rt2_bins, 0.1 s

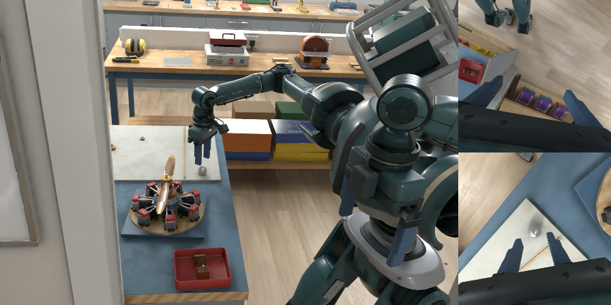R 332 -479 71, 0 0 -100, 73 68 0, 44. L 307 281 351, 0 0 -100, 0 100 0, 110. Base. Camera 697 673 743, -33 -82 -47, -94 34 6

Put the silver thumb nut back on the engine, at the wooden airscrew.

0 128 128 121 128 128 128 154 128 128 128 128 128 128 0 128 128 128
